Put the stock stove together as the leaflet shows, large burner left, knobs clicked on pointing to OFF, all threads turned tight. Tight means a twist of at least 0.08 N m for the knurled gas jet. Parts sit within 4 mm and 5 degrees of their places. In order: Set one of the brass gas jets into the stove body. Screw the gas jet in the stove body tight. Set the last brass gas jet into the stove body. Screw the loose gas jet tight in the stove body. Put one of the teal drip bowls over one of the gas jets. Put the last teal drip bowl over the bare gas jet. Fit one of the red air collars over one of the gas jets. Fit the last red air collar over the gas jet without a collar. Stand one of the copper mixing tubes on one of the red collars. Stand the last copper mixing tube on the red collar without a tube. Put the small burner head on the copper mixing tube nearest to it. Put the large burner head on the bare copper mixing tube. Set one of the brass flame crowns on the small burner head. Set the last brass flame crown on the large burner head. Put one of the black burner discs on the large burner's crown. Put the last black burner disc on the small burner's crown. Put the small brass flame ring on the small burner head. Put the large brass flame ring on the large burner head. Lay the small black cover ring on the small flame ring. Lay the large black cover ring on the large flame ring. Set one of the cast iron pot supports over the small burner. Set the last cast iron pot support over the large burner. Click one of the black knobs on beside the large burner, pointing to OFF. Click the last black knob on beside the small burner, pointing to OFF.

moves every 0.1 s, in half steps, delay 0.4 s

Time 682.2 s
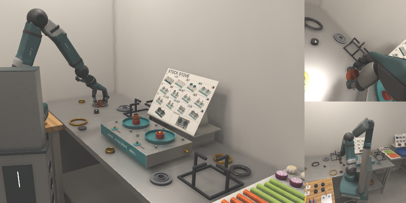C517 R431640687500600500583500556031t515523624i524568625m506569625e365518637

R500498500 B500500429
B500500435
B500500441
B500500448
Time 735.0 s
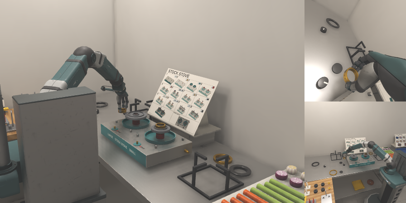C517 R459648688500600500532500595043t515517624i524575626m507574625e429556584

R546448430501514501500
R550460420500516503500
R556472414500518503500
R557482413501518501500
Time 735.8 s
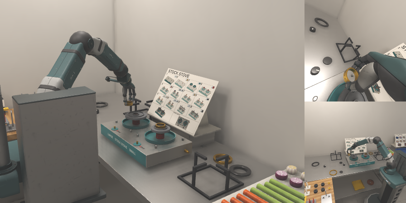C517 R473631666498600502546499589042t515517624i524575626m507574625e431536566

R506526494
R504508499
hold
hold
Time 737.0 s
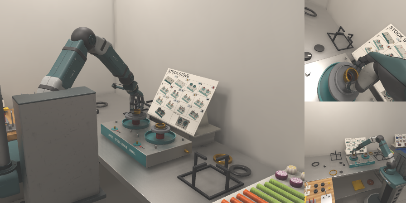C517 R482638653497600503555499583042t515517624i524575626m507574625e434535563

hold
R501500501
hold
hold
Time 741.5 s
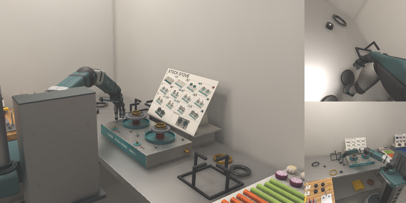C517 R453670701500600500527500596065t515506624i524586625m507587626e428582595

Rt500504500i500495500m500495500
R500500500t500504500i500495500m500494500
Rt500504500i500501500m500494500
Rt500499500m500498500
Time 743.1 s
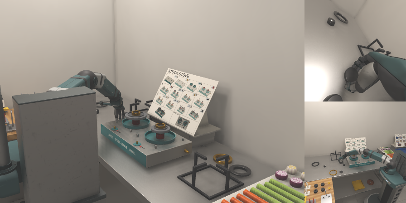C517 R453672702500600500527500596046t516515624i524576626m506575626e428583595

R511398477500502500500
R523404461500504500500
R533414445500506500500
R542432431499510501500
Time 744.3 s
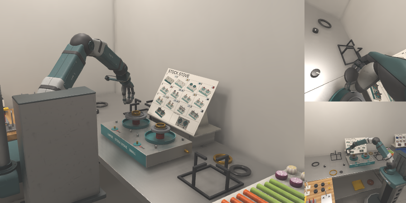C517 R472630670500600500541500591046t516515624i524576626m506575626e431539569

R519534476499504499500
R507526493
hold
hold
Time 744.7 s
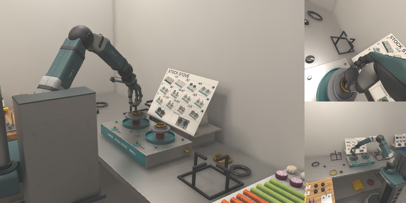C517 R481631654500600501550500587046t515515624i524576625m507576625e433533561

hold
R500506500
R500514500
R500514500
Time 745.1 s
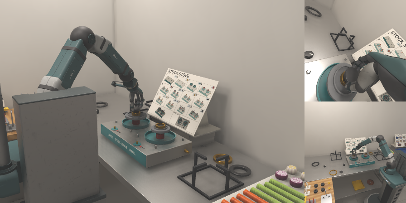C517 R482634653500600500550500586046t515515624i524576625m507576625e434534562

R500512500
R500506500500502500500
R500502500
R500500500500500500500
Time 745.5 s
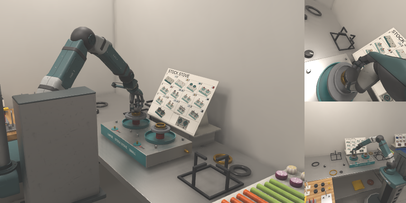C517 R482637653500600500550500586046t515515624i524576625m507576625e434535563

hold
hold
hold
hold
R500500500
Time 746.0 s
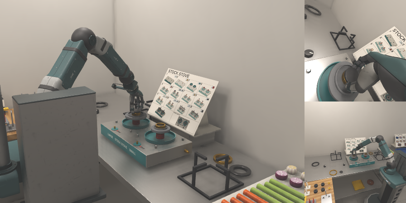C517 R482638653500600500551500586046t515515624i524576625m507575625e434535563

Rt500508499i499496499m500496499
Rt500503500i500499500m500499500
Rt500499500i500501500m500501500
Rt500497500i500503500m500503500
Rt500495500i500505500m500505500
Rt500492500i500509500m500509500
Rt500496500i500507500
hold
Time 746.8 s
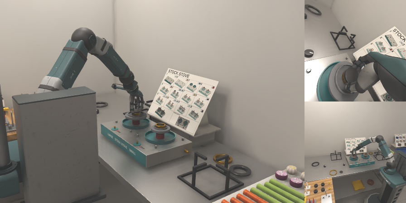C517 R482638653500600500551500586048t515513624i524577625m507577625e434535563

Rt500501500m500501500
hold
hold
R497478500t500498500i500502500m500502500
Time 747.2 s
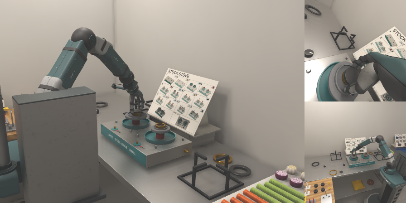C517 R482638653500600500551500586063t515507624i524585625m507585625e434535563

R489456503500498500500
R455462514500492500500
R421482525500486500500
R401502530500482500500
R397514532500480500500
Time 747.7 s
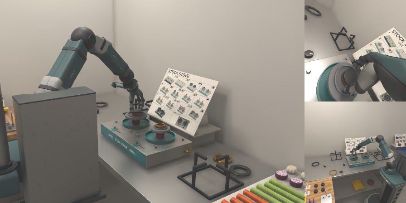C517 R481633653500600500550500587065t515507624i524587625m507587625e433533562

R394522532500480500500
R392524533500480500500
R392524533500480500500
R392524533500480500500
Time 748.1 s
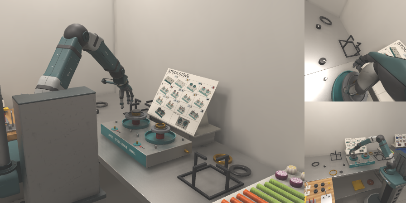C517 R462632659500600500539500592066t515506624i524587625m507587625e426532563

R392524533500480500500
R392524533500480500500
R394526532500480500500
R395532530500482500500
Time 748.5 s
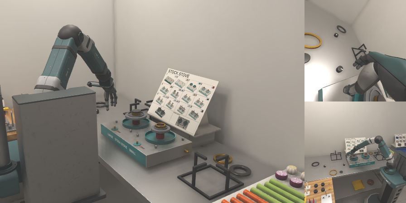C517 R440638666500600500524500597066t515506624i524587625m507587625e419533567

R399544529501484501500
R409558525501484501500
R429574519500488500500
R449584514500492500500
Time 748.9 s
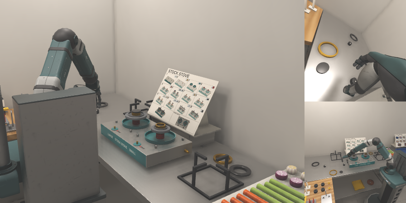C517 R417644672501600500509500600066t515506624i524587625m507587625e411538574

R473574507
R489554503
R497528500
R499510499
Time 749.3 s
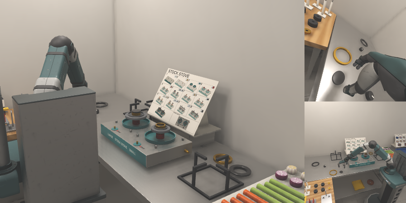C517 R402659677500600499499501600066t515506624i524587625m507587625e406548583

hold
hold
R500514500
R500530500500500500500t500506500i500495500m500495500
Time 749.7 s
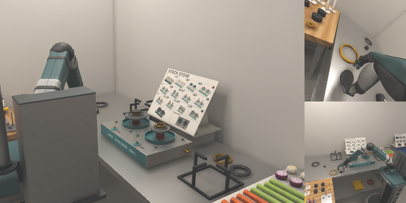C517 R401667677500600500499500600066t515506624i524587625m507587625e405552586

R500532500
R500526500i500495500m500495500
R500516500t500505500i500495500m500495500
R500508500t500504500i500495500m500495500
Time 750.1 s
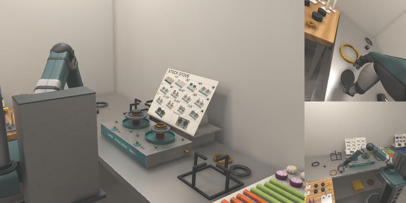C517 R400670677500600500499500600065t515507624i524587625m507587625e405554587

Rt500504500i500495500m500495500
Rt500504500i500495500m500495500
Rt500499500i500495500m500499500
Rt500503500i499499500m500498499
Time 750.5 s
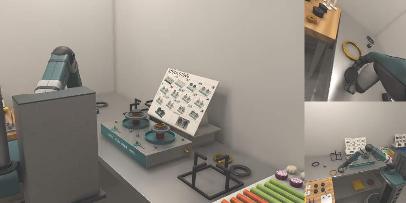C517 R400674677500600500499500600051t515514624i524580625m507580625e405557588

Rt500508500i499498500m499497499
Rt501512499i499497500m499496499
Ri500496499
Rt501512498i500494499m500494499
Ri500493499
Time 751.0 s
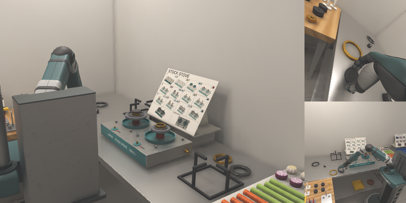C517 R400674677500600500499500600048t515514624i524577626m507577625e405557588

hold
R500496500
R500478500
R501456499
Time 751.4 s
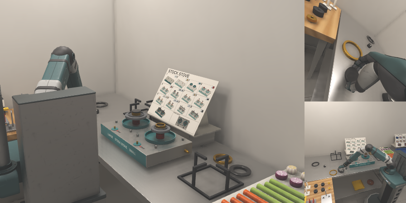C517 R400674677500600500499500600046t515516624i524577625m506577625e405557588

R507436493
R517426483500502500500
R537428464500506500500
R556440445500510500500
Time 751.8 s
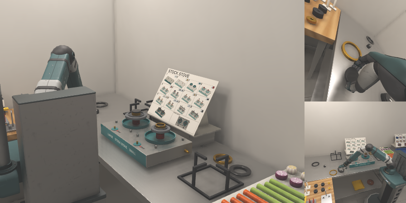C517 R401670677500600500499500600046t515516624i524577625m506577625e405554587

R567454434500514500500
R571466430500516500500
R575474428497516500500
R578476426497516500500
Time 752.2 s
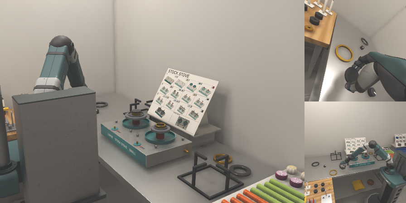C517 R408655670500600501504499600046t515516624i524577625m506577625e408541577

R578478426499518499500
R580480427500518500500
R581480428499520499500
R584478429497520500500
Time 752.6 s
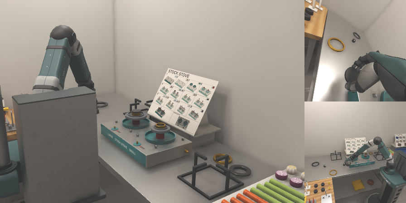C517 R424648654500600500515500599046t515516624i524577625m506577625e414531566

R587478431497522500500
R588478436499522499500
R592478440499524499500
R597478444499524499500
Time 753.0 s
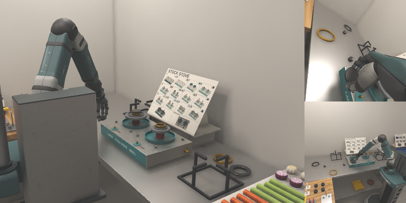C517 R440644639500600501530500596046t515516624i524577625m506577625e418525555

R599476450499524499500
R601476454500524500500
R604476457500524500500t500511499i499494499
R605476458499524499500
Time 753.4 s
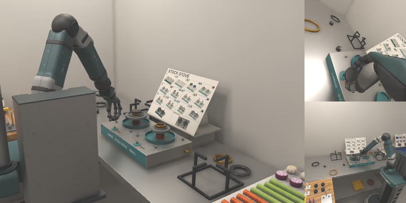C517 R459639626500600500546500589046t515516624i524577625m506577625e422521546

R605476461499522499500
R605478461499522499500
R606480460499522499500
R605482461500520500500
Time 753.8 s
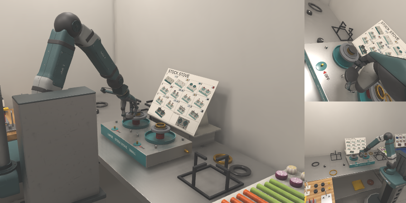C517 R479634618500600500561500579046t515515624i524576625m506576625e426521541

R601492463500520500500
R592504465500516500500
R561522476499510499500
R528534486
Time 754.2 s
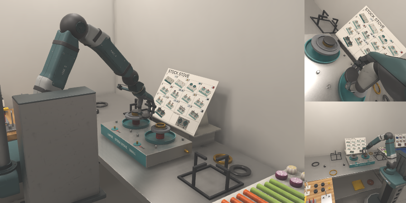C517 R501629610499600500573500569046t515515624i524576625m506576625e433522540

R509524494
R501508496
R500500497
hold
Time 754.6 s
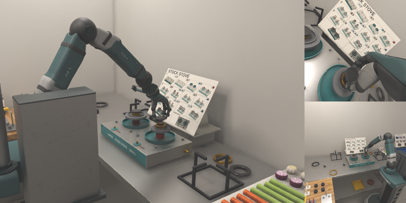C517 R514633606499600499578501562046t515515624i524576625m506576625e440526542

R500500500
R500506500
R500512500500502500500
R501514501
R500512500
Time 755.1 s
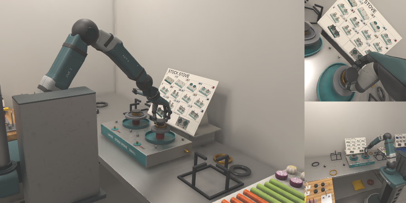C517 R514635605500600499578501562046t515515624i524576625m506576625e441526542

R500506500500500500500
hold
hold
hold
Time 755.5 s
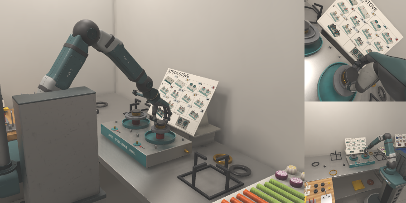C517 R515637605499600500578501562046t515515624i524576625m506576625e442527543

R499500499
R497500500
hold
R500500500t501509499i499496499m501496499
Rt500503500i500499500m500499500
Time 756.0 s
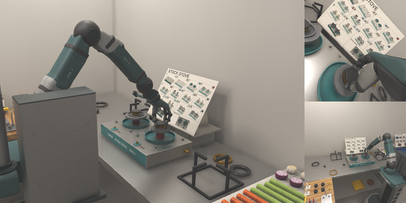C517 R514638605499600500578501562046t515515624i524576625m506576625e442527543

Rt500499500i500501500m500501500
Rt500497500i500503500m499503500
Rt500495500i500505500m500505500
Rt500492500i500508500m500508500
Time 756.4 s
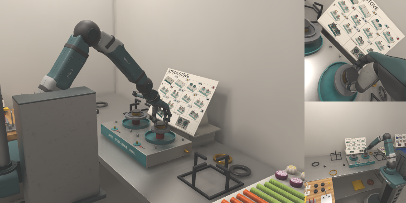C517 R514638605499600500578501562047t515515625i524577625m507577625e442527543

Rt500495500
Rt501498500m500504500
Rm500501500
hold
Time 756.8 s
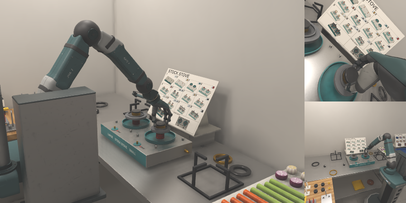C517 R514638605499600500578501562057t514510625i524582625m506582626e442527543

hold
R500480500
R500462500
R499458499
R499464499
R500478500
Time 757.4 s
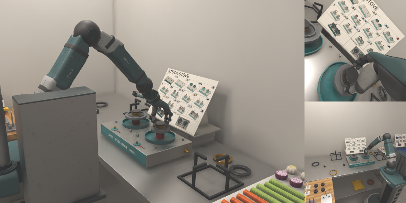C517 R514638605499600500578501562063t515508625i524586625m506586625e442527543

hold
hold
hold
Rt500499500i499502500
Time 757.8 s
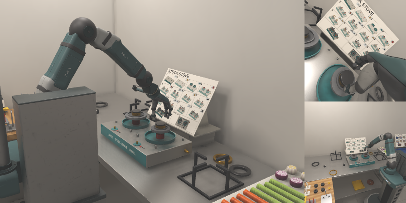C517 R514629605500600500578500562063t515508625i524586625m506586625e438524540

Rt500489500i499514498m500508499
Rt497473495i498530491m499523495
Rt498464488i498534487m499534489
Rt501467482i498530484m498533486
Rt501479485i499518488
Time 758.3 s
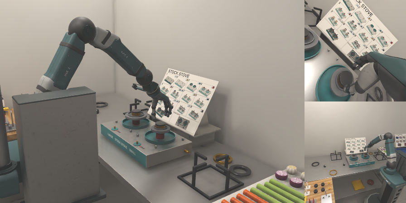C517 R514629605499600500578501562067t515506625i524589625m506587625e438524540

Rt501490491m499513492
Rt502493494
Rt501498497
R507508493500502500500t501507507i500488510m500488510
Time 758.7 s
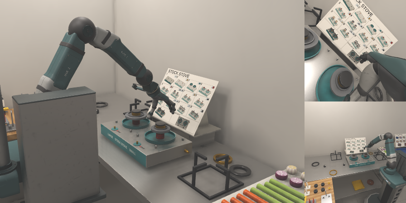C517 R514629605499600500578501562096t513471613i522627609m505624612e438524540

R523520478500506500500t500512510m500488510
R541532462500510500500i500488510m500487510
R556544448500514500500t500510505i500488508m500487508
R566552438500516500500t500506503i500488508m500487507
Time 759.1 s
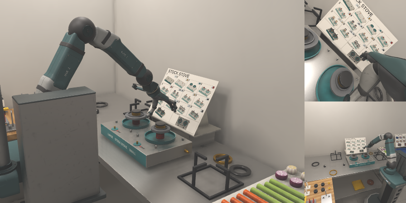C517 R515630605499600500579501562096t515465607i522628608m504628610e439525540

R571556435501518499500t500504502i500487507m500488505
R575554440500516497500t500503502i500493503m500494502
R581550445500514497500t500504503i500495502m500496501
R588548455499514499500t500508504
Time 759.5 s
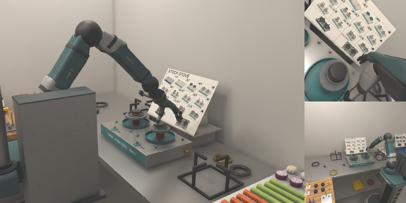C517 R526639595499600500585501553096t515478617i522612621m504611623e447529540

R596542467500512500500t500506503m500499500
R603536480500510497500t500506503
R606530491500508497500t500504502
R606526502500506497500i500498501m500499500
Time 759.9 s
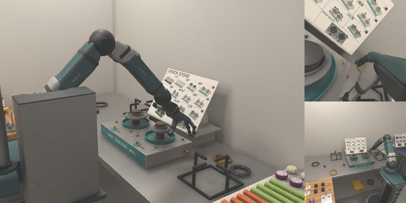C517 R543650584500600500590500543096t515483621i521603625m504604626e460538540

R606522511500504497500i499500500m499500500
R602524515500504497500t500504501i500498501m500499500
R597530516t500501500i500501500m500501500
R579534512
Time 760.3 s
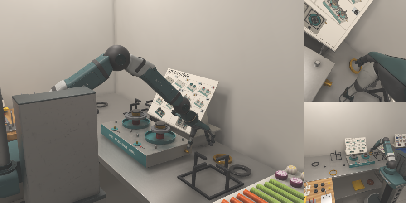C517 R566657582500600499593500537096t515490624i521603625m504603625e473554541

R549536507501502499500
R523526506t500499500
R508512503
R501502501
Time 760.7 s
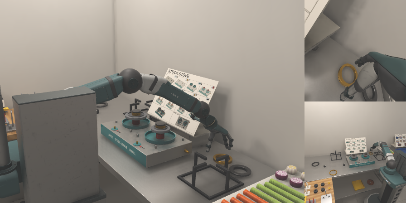C517 R586664585500600499593501536096t515492624i521602625m504603625e483578543

hold
hold
R500516500
R500532500501500499500t500506501i500498500m500495500
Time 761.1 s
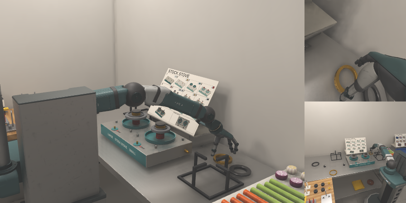C517 R589667585500600500594500535096t515490624i521602626m504604625e485586543

R500534500i500498500
R500528500t500505500
R500518500i500502499m500495500
R500510500t500499500i500507498m500495500
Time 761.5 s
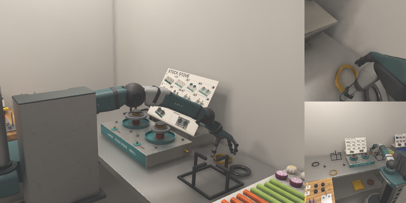C517 R589671585501600500594499535095t515492624i521601626m504603625e485588543

Ri500506498
Rm500495500
hold
Rm500495500
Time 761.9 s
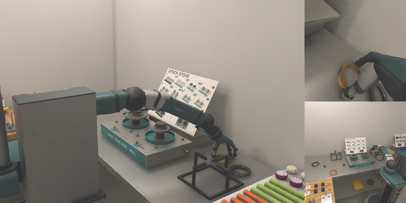C517 R589674585501600500594499535088t515494624i521598626m504597625e486591543

Rt500507501i500501500m500498500
Rt500518502i500494501m500495500
Rt500528502i500487502m500492500
Rt500527502i500486503m500489500
R500504500t500527501i499487502m500487500
Ri499487502
hold
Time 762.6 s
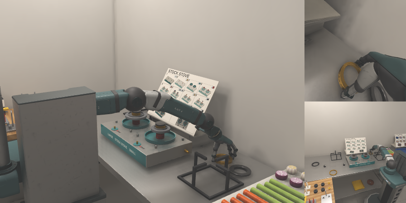C517 R589675585501600500594499535084t515497625i521597627m504596625e486591543

hold
R499482499
R499458499
R500430500
R497412500
R492400500
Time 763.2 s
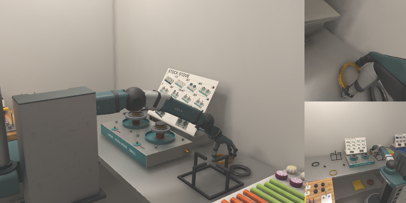C517 R589674585501600500594499535083t515498625i521597627m504595625e485589543

R479396498500498500500
R459400498
R439414498499496501500
R418440497499496501500
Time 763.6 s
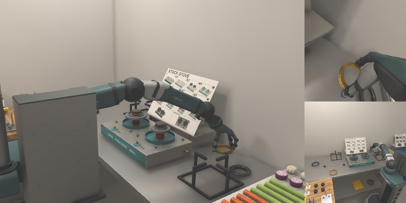C517 R588656585501600500594499535083t515498625i521597627m504595625e483576543

R402464498500494500500
R394478506500492500500
R392482516500492503500
R395482525500490503500
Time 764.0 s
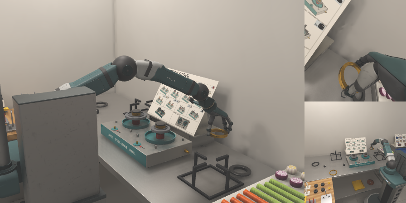C517 R576638585502600500593498537083t515498625i521597627m504595625e473554541

R398480533499488501500
R399478540499486501500
R401478545499484501500
R402480549499484501500
